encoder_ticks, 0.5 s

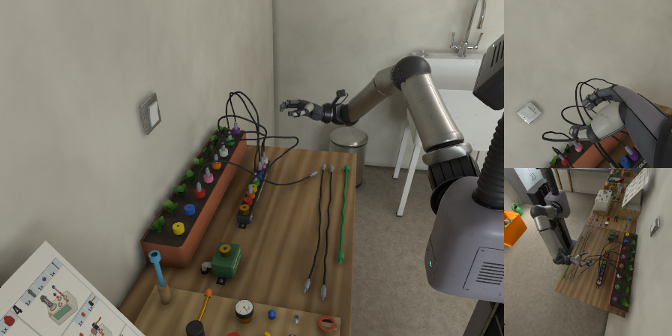R joints 154 41 -44 92 -73 74 127, 499 -466 284, 68 73 8, 73 -68 4, 41, tips 13 11 104, 20 64 105, 5 66 105, -8 34 56. Torso joints 732. Base. Camera 327 625 808, 22 -80 -56, -97 -23 -5
3806,2519,1543,3092,1212,2892,3496,41,13,11,104,20,64,105,5,66,105,-8,34,56,732,0,0,2048

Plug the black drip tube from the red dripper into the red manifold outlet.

3744,2402,1383,3029,1070,2843,3469,21,13,23,104,19,56,105,5,56,105,-8,34,55,732,0,0,2048
